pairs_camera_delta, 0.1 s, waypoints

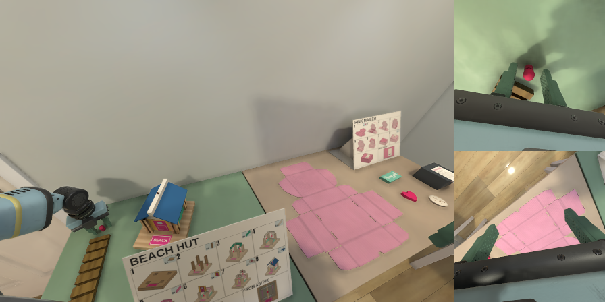R 489 183 300, 1 78 62, -100 -5 8, 110. L -522 321 633, 0 79 61, 79 -38 48, 40. Base. Head 5 38. Camera 662, 0 -79 -62

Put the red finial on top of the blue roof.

R: position x=+0 y=-1 z=+0 rotation rx=-0.4 ry=-0.5 rz=+0.1 | L: position x=+0 y=-1 z=-1 rotation rx=+0.5 ry=+0.0 rz=+0.0 grip=-40 | base forward=+0 left=+0 turn_left=+0.0
